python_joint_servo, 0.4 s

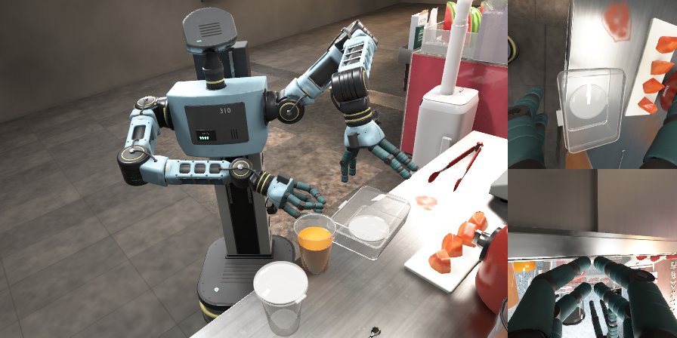R joints 81 -3 -94 88 26 -25 -30, 432 308 918, 33 89 -31, -94 34 0, 2, tips 19 -9 131, 19 9 131, -19 9 131, -19 -9 131. L joints 0 133 5 104 -63 77 70, 440 438 1020, 17 24 -95, 56 77 30, 112, tips 19 92 115, 19 -66 131, -19 -66 131, -19 92 115. Torso joints 568. Camera 1189 284 1510, -84 -14 -52, -10 99 -10
right.servo_j([1.417, -0.052, -1.646, 1.537, 0.448, -0.442, -0.529])
right.gripper.move(0.002)
right.move_thumb(0.019, -0.009, 0.131)
right.move_index(0.019, 0.009, 0.131)
right.move_middle(-0.019, 0.009, 0.131)
right.move_ring(-0.019, -0.009, 0.131)
left.servo_j([0.000, 2.330, 0.079, 1.817, -1.104, 1.348, 1.221])
left.gripper.move(0.112)
left.move_thumb(0.019, 0.092, 0.115)
left.move_index(0.019, -0.066, 0.131)
left.move_middle(-0.019, -0.066, 0.131)
left.move_ring(-0.019, 0.092, 0.115)
torso.move(0.568)

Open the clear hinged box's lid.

right.servo_j([1.383, -0.149, -1.624, 1.429, 0.405, -0.496, -0.507])
left.servo_j([-0.071, 2.275, 0.001, 1.892, -1.209, 1.195, 1.291])
